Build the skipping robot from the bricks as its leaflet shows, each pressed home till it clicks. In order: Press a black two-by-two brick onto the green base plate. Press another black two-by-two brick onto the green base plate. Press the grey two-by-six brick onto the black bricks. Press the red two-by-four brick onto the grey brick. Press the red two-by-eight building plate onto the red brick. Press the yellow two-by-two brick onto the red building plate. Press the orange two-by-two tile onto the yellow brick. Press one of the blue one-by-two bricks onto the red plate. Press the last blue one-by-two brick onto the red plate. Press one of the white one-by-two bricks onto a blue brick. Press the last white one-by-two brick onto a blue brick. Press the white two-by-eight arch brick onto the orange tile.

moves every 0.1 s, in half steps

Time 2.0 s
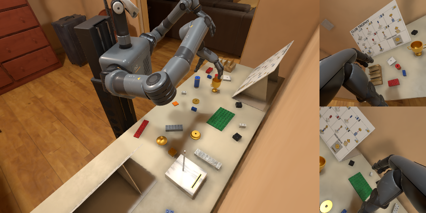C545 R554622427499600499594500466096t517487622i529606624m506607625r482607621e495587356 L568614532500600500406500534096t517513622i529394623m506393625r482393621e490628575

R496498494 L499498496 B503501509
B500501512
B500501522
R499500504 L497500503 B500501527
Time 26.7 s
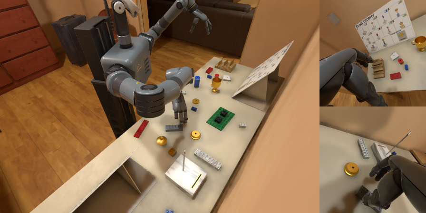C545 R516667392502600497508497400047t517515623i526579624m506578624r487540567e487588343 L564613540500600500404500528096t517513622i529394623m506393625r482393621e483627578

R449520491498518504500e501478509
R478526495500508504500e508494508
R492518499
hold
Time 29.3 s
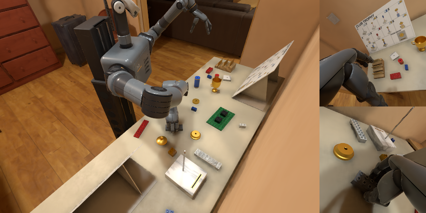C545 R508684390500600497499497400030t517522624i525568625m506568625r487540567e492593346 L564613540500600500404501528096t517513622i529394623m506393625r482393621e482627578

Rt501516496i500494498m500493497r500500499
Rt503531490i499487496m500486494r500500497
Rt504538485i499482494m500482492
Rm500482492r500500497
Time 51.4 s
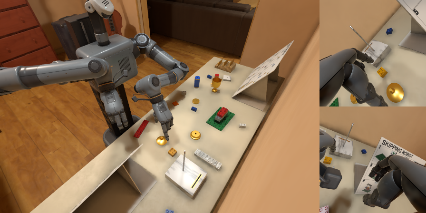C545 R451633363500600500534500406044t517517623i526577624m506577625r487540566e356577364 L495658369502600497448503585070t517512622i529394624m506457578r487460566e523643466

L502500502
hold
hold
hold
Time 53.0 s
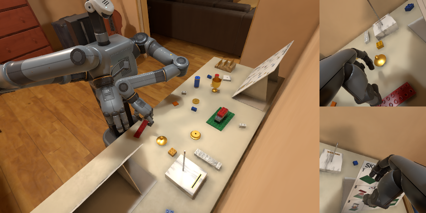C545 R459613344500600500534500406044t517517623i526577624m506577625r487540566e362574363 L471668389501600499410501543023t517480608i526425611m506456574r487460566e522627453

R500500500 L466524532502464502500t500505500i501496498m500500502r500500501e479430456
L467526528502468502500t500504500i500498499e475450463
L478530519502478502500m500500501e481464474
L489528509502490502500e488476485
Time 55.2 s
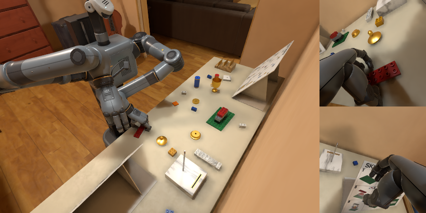C545 R459613344500600500534500406044t517517623i526577624m506577625r487540566e362574363 L464688393500600500402500522027t517483607i527424609m506456575r487460566e513610441

hold
hold
Lt500498500i500504500
Li500504500
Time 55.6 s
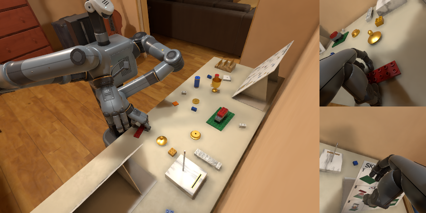C545 R459613344500600500534500406044t517517623i526577624m506577625r487540566e362574363 L464688393500600500403500522019t517478607i526429608m506456575r487460566e513610441

Lt500498500i500504500
Lt500497500i500504500
L500502500t500496500i500504500
Lt500501500i500501500
Lt500498499i500502499m500500498r500500498
L500502500m500500497r500500497
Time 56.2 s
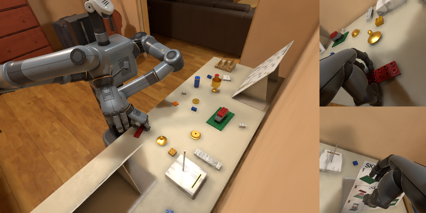C545 R459613344500600500534500406044t517517623i526577624m506577625r487540566e362574363 L464688393500600500402500522015t517476607i526433608m506456574r487460565e513610441

Lt501496499i500503499m500500497r500500497
Li500504499m500500497r500500497
Lm500500497r500500497
Lm500500497r500500497
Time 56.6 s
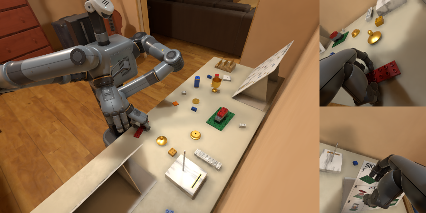C545 R459613344500600500534500406044t517517623i526577624m506577625r487540566e362574363 L463688393500600500403500522014t517475607i526433608m506456570r487460561e513610441

hold
Lm500500497r500499498
hold
hold
L502494500t501493498i499509497
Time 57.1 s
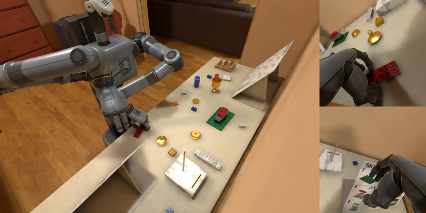C545 R459613344500600500534500406044t517517623i526577624m506577625r487540566e362574363 L463688393500600500403500522014t517475607i526433609m506456567r487459559e513610441

L502486500t502485495i499516493
L502474500t502479491i498521488m500500499r500499499
L508464501t503478491m500499498
L529456503500502500500t503477489i498522487r500499498
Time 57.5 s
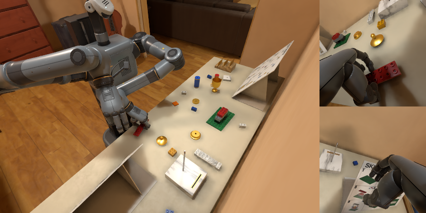C545 R459613344500600500534500406044t517517623i526577624m506577625r487540566e362574363 L464683393500600500402500522014t517475608i526434609m506456565r487458558e514608442

L553452506500506500500m500499498
L580456509500506500500
L596464511500508500500
L602472512500508500500e554462584
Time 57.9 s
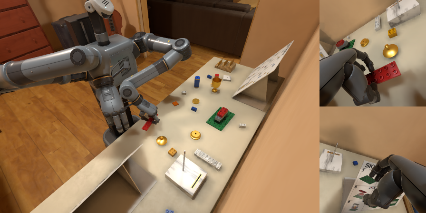C545 R459613344500600500534500406044t517517623i526577624m506577625r487540566e361574363 L477675395500600500403500526014t516475608i526434609m506455564r486457557e525601455

L604476512500508500500
L604478512500508500500
L604482512500508500500
L604482512500508500500
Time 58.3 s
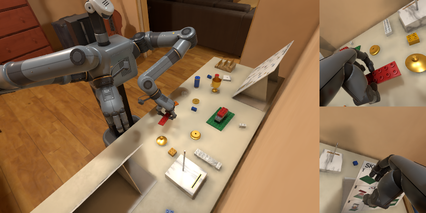C545 R459613344500600500534500406044t517517623i526577624m506577625r487540566e362575363 L500669397500600500405500532014t516475608i526434609m506455564r486457557e534595475

L606480512500508500500e518480584
L604482512500508500500e511480579
L604482510500508500500e506488570
L604482510500508500500e504492566
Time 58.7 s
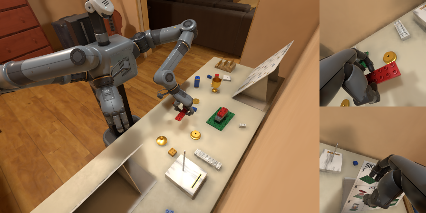C545 R459613344500600500534500406044t517517623i526577624m506577625r487540566e362575363 L526665400500600501408499539014t516475608i526434609m506455564r486457557e537592492

L606480512498508498500e499490559
L604482512498508498500e498494553
L604482512500508500500
L604482512500508500500
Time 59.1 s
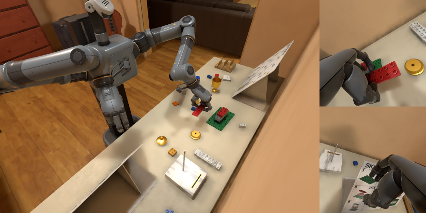C545 R459613344500600500534500406044t517517623i526577624m506577625r487540566e361574363 L549661403500600501411500545014t516475608i526434609m506455564r486457557e537591503

L606484512498508500500
L604490512498508500500
L598498510500508500500
L578514509500506498500
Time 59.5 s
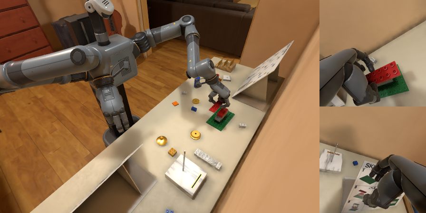C545 R459613344500600500534500406044t517517623i526577624m506577625r487540566e362574363 L572659406499600500414499551014t516475608i526434609m506455564r486457557e536592507

L553526506498506498500e502506496
L525532503t505477489
L506526499
L498516500
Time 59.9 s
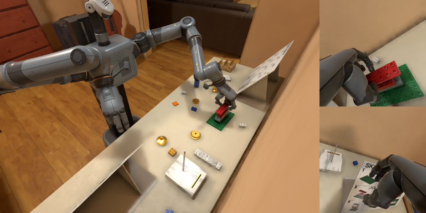C545 R459613344500600500534500406044t517517623i526577624m506577625r487540566e362575363 L579665407500600500415500553014t517475608i526434609m506455564r486457557e537594506

hold
hold
hold
L502504498506500499500
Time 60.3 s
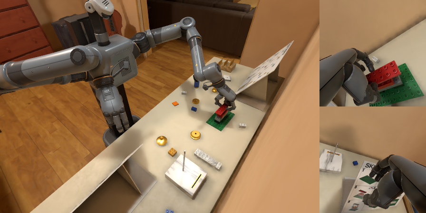C545 R459613344500600500534500406044t517517623i526577624m506577625r487540566e362575363 L579666407500600500415500553014t517475608i526434609m506455564r486457557e537594506

L502510496512500501500
L501514494514500502500
L502514496514498500500
L500510498
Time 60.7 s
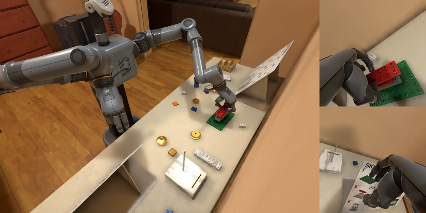C545 R459613344500600500534500406044t517517623i526577624m506577625r487540566e362575363 L579668406499600508415495553014t517475608i526434609m506455564r486457557e538594500

L498508500504500500500
L498506500
L500506500
L500508500
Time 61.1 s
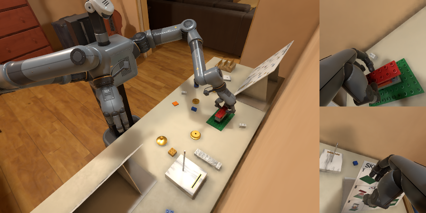C545 R459613344500600500534500406044t517517623i526577624m506577625r487540566e362575363 L579670406499599511415494552014t517475608i526434609m506455564r486457557e538595499

L500508500
hold
L500504500
hold
hold
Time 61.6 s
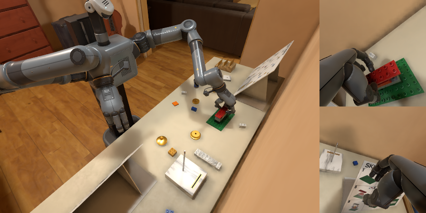C545 R459613344500600500534500406044t517517623i526577624m506577625r487540566e362575363 L579670406499599511415494552014t517475608i526434609m506455564r486457557e538595499

L500504502500502500500
L500504502500504500500
L500506502
hold
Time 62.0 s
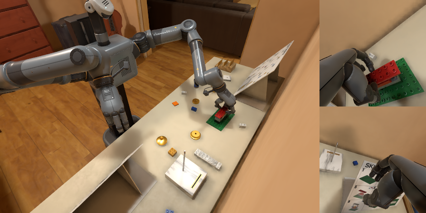C545 R459613344500600500534500406044t517517623i526577624m506577625r487540566e362575363 L579670406499599511416494554014t517475608i526434609m506455564r486457557e538595500

L500510502
L500514502
L500518502
L500522502
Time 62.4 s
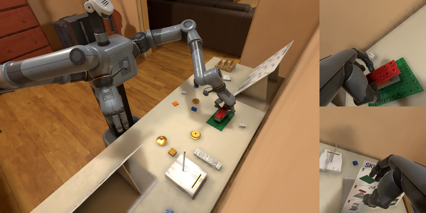C545 R458613344501600500534500406044t517517623i526577624m506577625r487540566e362574363 L579671406500599510416495554014t517475608i526434609m506455564r486457557e538596500

L500526502
L500530502
hold
R504502498 L500528500
